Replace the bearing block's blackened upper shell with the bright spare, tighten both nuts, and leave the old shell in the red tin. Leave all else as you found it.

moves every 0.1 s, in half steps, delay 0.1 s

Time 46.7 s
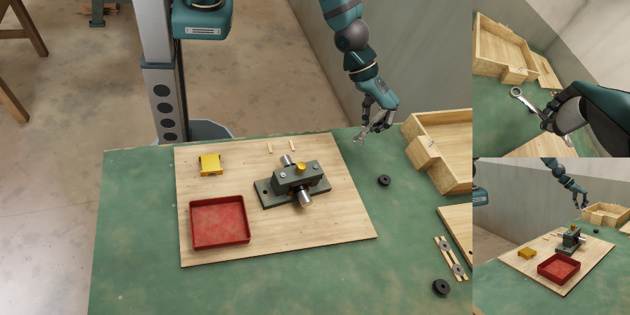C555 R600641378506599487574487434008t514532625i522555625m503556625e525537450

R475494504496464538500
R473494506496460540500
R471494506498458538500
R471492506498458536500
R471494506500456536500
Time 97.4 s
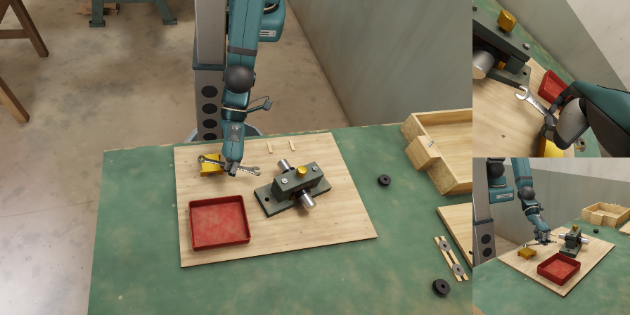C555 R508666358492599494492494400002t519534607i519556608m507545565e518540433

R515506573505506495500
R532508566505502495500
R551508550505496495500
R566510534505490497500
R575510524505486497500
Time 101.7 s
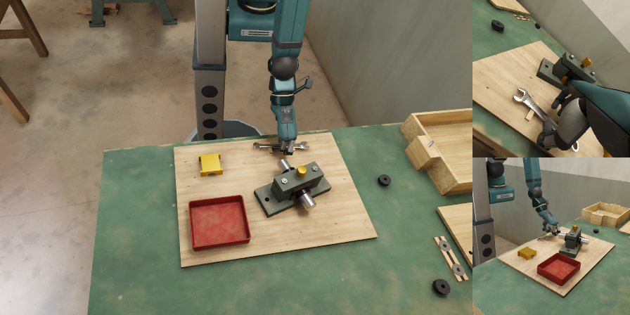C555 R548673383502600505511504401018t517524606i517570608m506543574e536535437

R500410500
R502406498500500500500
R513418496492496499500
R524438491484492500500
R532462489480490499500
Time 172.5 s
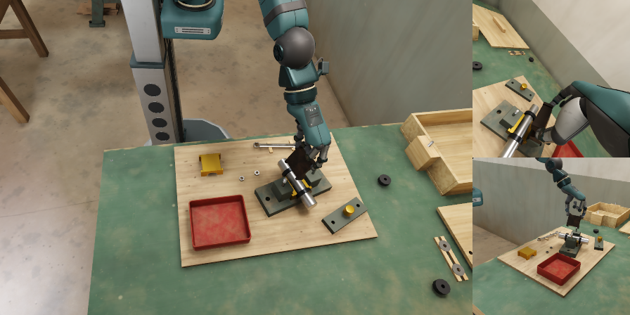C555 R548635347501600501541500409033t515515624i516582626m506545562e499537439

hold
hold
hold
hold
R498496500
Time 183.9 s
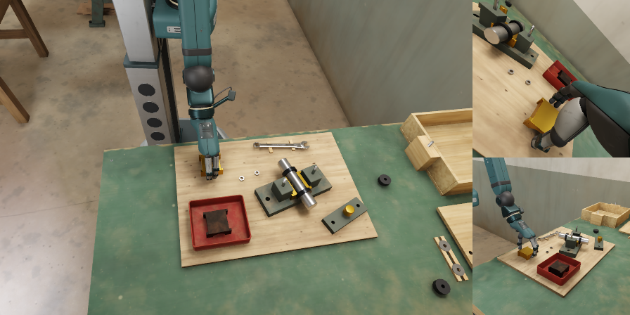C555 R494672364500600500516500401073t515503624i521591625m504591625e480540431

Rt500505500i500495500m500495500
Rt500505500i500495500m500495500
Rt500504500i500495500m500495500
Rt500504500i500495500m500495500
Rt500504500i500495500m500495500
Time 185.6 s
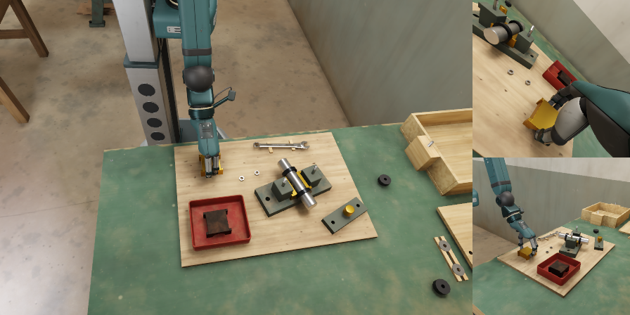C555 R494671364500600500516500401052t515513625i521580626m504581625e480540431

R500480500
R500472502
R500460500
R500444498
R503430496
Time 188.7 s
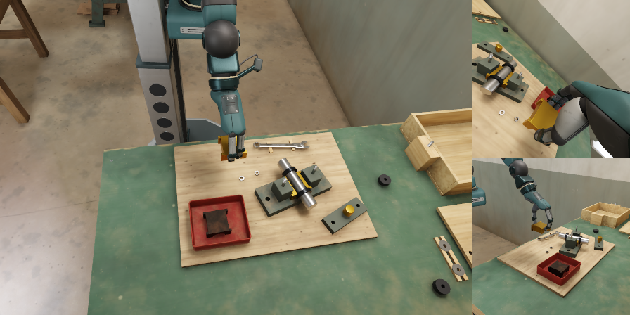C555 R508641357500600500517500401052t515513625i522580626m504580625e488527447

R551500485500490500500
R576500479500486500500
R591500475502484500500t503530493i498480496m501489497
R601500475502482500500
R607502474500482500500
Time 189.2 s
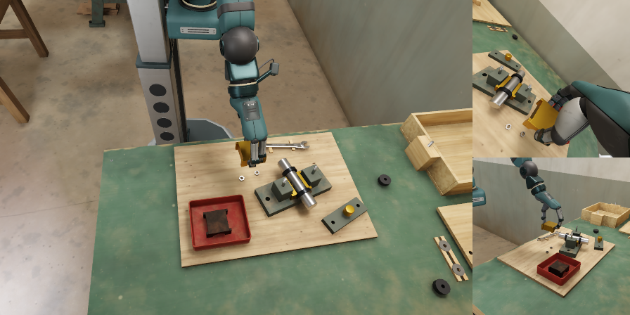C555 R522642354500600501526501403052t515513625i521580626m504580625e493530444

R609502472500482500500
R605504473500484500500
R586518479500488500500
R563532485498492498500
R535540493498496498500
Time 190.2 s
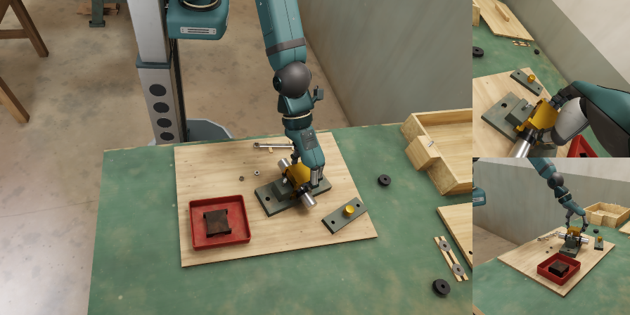C555 R552652346500600501541501409052t516513624i520580625m504580625e508544432

hold
R500502502500498502500
R500506502498496502500
R500508500498496502500
R500506500
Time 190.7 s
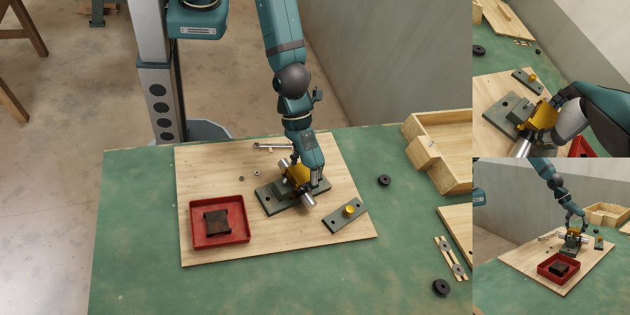C555 R552654346499600500543501410052t516513624i520580625m504580625e508545432

hold
R500500502
R500500502
hold
R502498500
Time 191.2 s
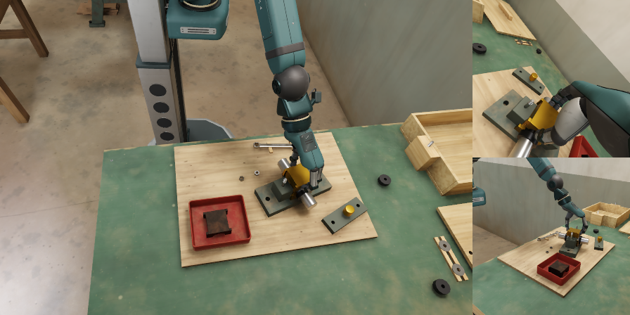C555 R552655346499600500543501410052t516513624i520580625m504580625e508545432

R502498500
R500498500
R496498501
hold
R500498502
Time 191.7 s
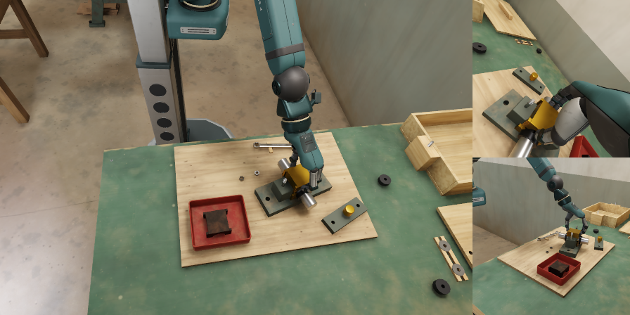C555 R552655346499600500543501410052t515513624i520580625m504580625e508546431

R502500500
R500502500
hold
hold
R500498500
hold
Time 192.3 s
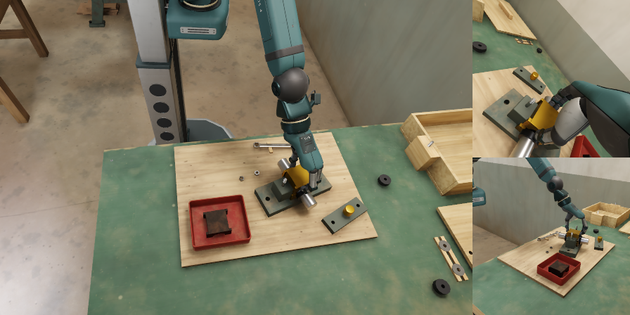C555 R552656346499600500543501410052t515513624i520580625m504580625e508546431

hold
R500500502
R500504502
R500508500
R500506500
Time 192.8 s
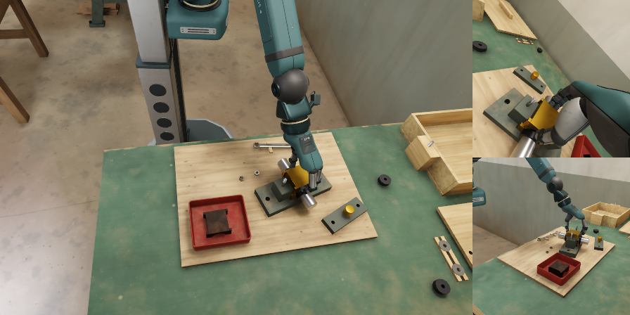C555 R552657346499600500543501410052t515513624i520580625m504580625e509547431

hold
R500502502
Rt500530493i500481496m500490498
hold
R500498500500500500500
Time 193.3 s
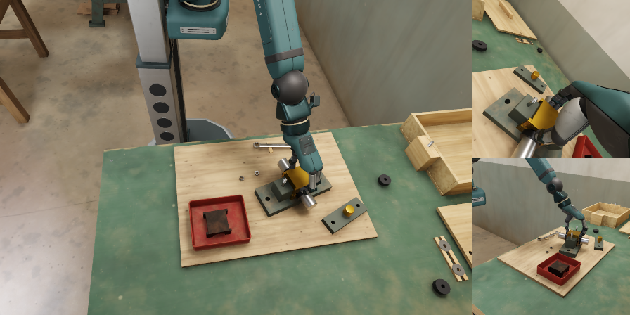C555 R552658346499600500543500410052t515513624i520580625m504580625e509547430

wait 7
Rt502529494i500482497
R500500500t501514498i500491499m500495499
R500504500t500499500i500501500m500501500
Rt500498500i500503500m500503500
R498504502t500496500i500505500m500505500
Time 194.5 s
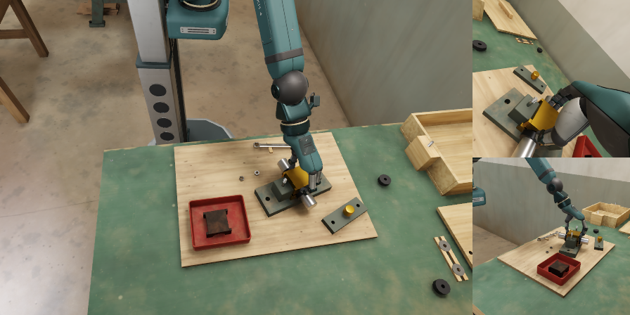C555 R552658346499600499543500410054t514512624i520580625m504581625e509547430

Rt500492500i500509500m500507500
Rt501492500i500509500m500505500
Rt501495500
Rt501500500i501500500
Rt500502500
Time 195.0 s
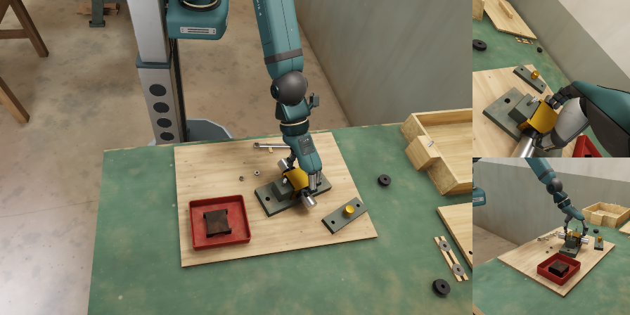C555 R552658346499600499543500410070t515504624i520590625m504587625e509547430

hold
Rt500502500i500498500
Rt500502500i500498500
Ri500498500
R500486500t500502500
R500462500t500502501
R500442500
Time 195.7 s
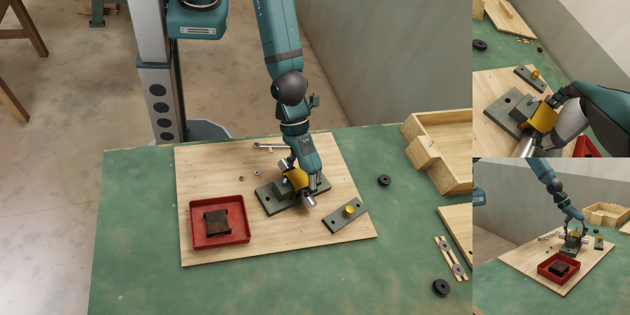C555 R552658346499600500543500410067t515506624i521587625m504588625e509547431

R500430500t500499500
R500444500t500499500
R500470500i500501500
R500494500502500500500
hold
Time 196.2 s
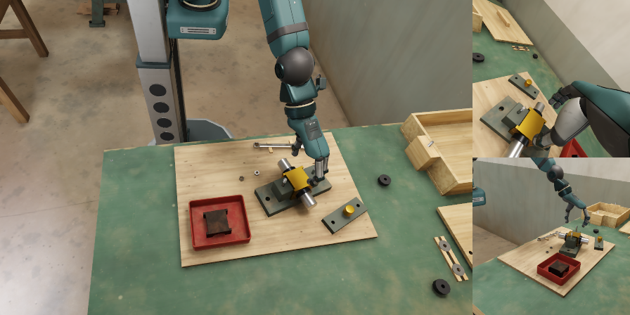C555 R552645346499600500543500410067t515506625i521587625m504588625e506541436

hold
R513498496494498497500t500501500i500497500m500499500
R528498488487496494500t500508500i500493500m500497500
R541500484483496491500t500502500i500497500m500499500
R545502481479496489500t501510500i500493500m500496500
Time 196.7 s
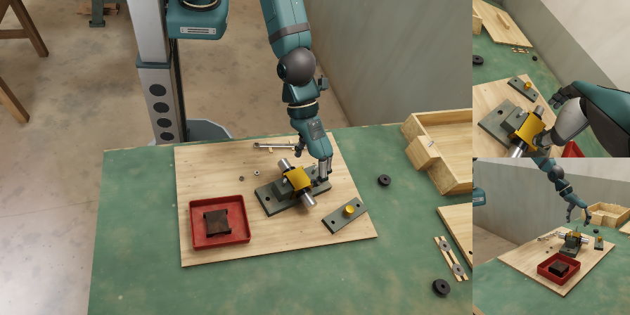C555 R554644345501600496544496410064t515507625i521585625m504587625e507541435

R550500479477494488500t500498500i500503500m500499500
R554500478476494486500i500503500
R554500478476494486500m500501500
R554500476476496486500
R554504478476496486500
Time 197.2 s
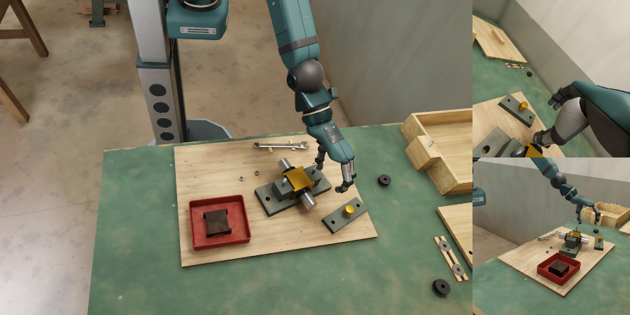C555 R568644338512597477547474415061t515509625i521585625m504585625e512546433

R554510478476496484500
R550528479478496487500
R541546484481496489500
R524560489
R509560497
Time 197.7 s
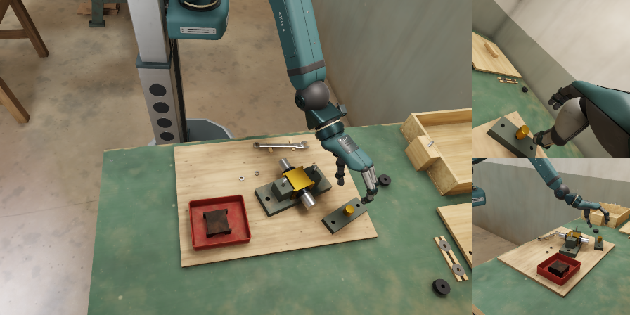C555 R581649332524589460546454424062t515508625i521586625m504585625e518556428

R502540500498500498500
hold
hold
hold
R500506498507500505500
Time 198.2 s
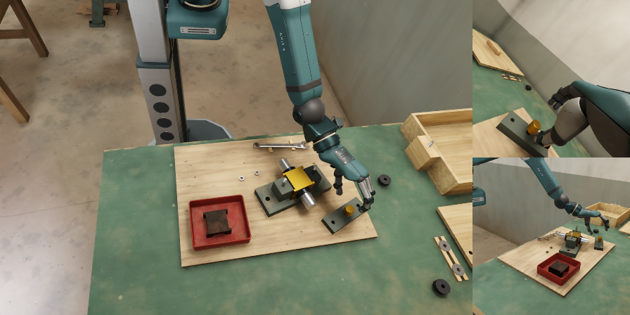C555 R582658331525587459545451425062t515508625i521586625m504585625e520563426

R503510494515500510500
R505514491522500513500
R505516491526500516500
R505518491528500518500
R508518489528500518500
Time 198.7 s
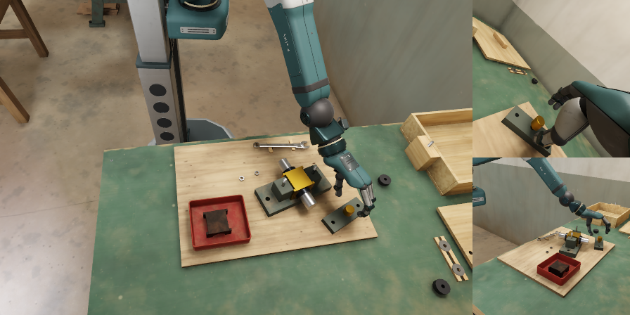C555 R583661330517594471549467420062t515508625i521586625m504585625e521565425

R508520489528500518500
R508520489528500516500
R505528491524500514500
R503536492519500511500
R503542496509498507500
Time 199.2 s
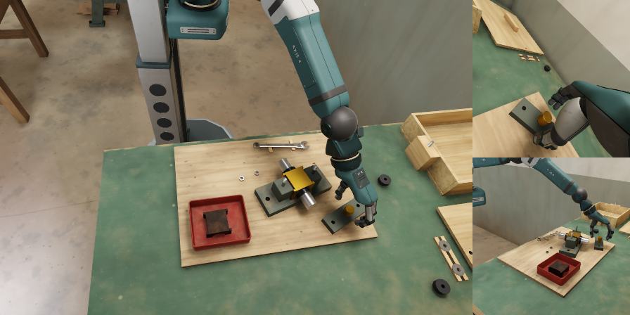C555 R584667329502600495552495415062t515508625i521586625m504585625e523576421

R500538498
R500524500500500500500
hold
hold
R500500500
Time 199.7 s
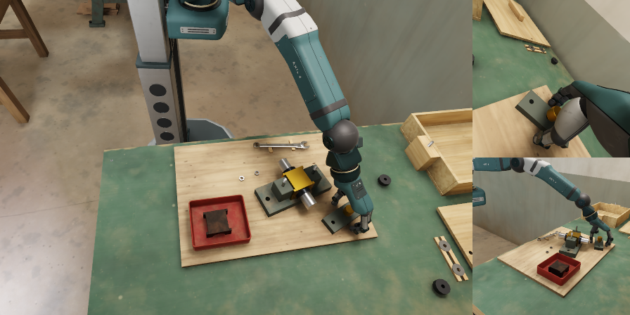C555 R584674328499600500553500415062t515508625i521586625m504585625e524585420

Rt500504500i500494500m500495500
hold
Rm500495500
Rt500504500i500495500m500495500
Ri500495500m500495500
Rt500503500i500495500m500495500
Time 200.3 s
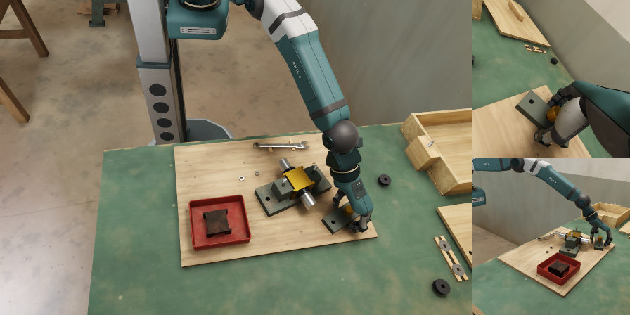C555 R584674328499600500553500415051t515513625i521578625m504579625e524585420

Rt500504500i500495500m500495500
Rt500504500i500495500m500495500
Rt500505500i500501500m500499500
Rt500505500i500501500m500501500
Rt500505499i500496499m500497499
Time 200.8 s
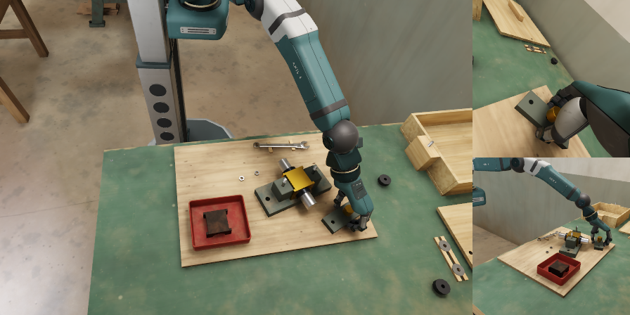C555 R584674328499600500553500415042t515517625i521575625m504574626e524585420

Rt501514497i499489498m500493498
R500500500t502523494i499482496m500489497
Rt502525493i499482496m500489497
Rt502526493m500489497
hold
Rm501489497
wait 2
R500494500
R500488500
R500478500
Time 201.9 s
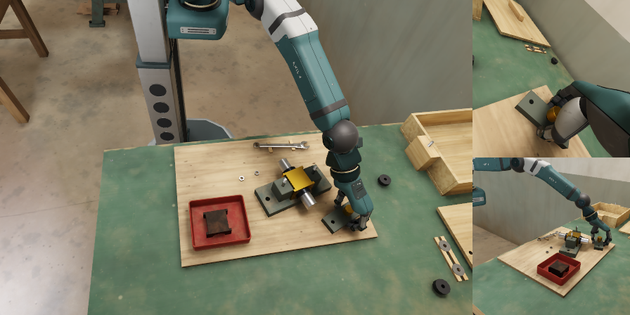C555 R584674328499600500553500415038t515520624i521573625m504573625e524585420

R500466500
R500452500
R500434500
R500414502
R495402503
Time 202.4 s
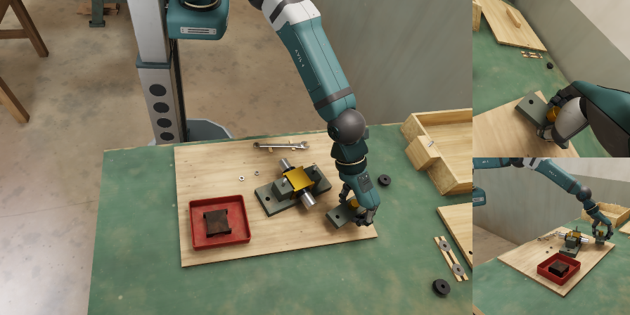C555 R584664328499600500553500415038t515520624i521573625m504573625e524579421

R476404513500502500500
R454416525500504500500
R429442540500506500500
R416468548500506500500
R409486551502508502500
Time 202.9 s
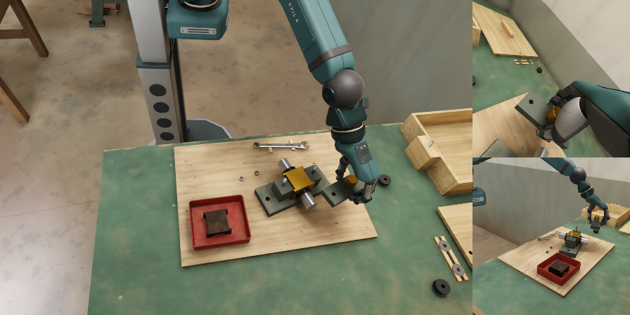C555 R573645334500600499550499413038t515520624i521572625m504573625e518558427

R408488549502508502500
R416490546502508502500
R430496538502508500500
R456512524
R478524509
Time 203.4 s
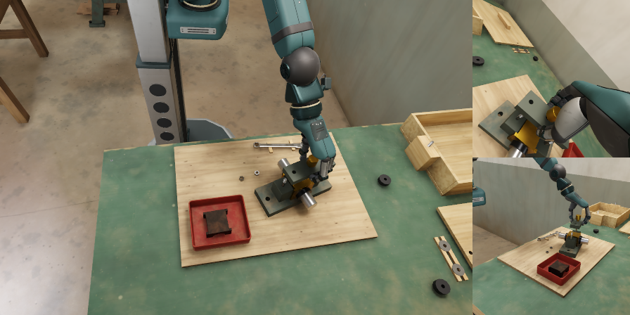C555 R553644345499600499544500410038t515519624i521572625m504573625e507541435

R491520503
hold
R498494500500500500500
R500494500
hold
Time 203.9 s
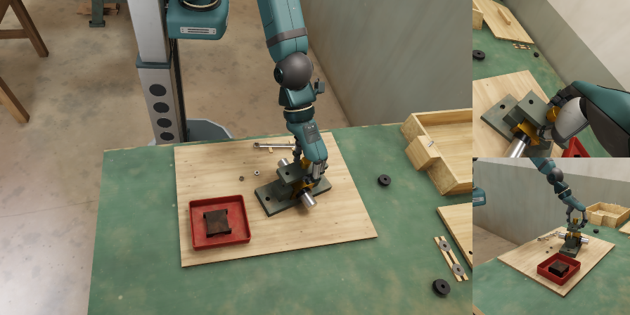C555 R552647346499600500544500410038t515520624i521572625m504573625e507542435

R500502500
R500506500500502500500
R500508500
R500504500
R498500500
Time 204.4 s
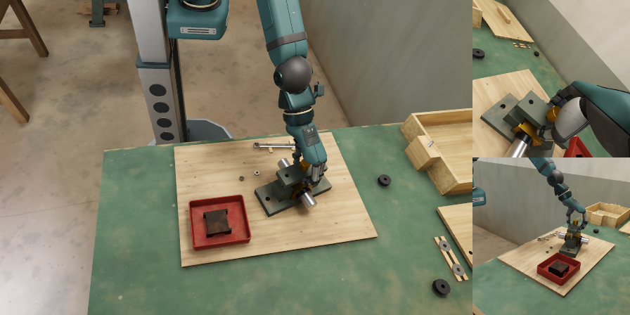C555 R552650346499600500543500410038t515520624i521572625m504573625e507543434

hold
R500496500500500500500
R502498498
R504498503
R503496505
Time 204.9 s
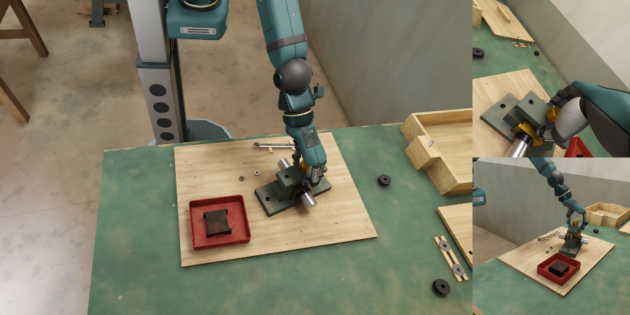C555 R552650345499600500543501410038t515519624i521572625m504573625e507543433

R499496506
R495496505
R498498502
R498498498
R500500498
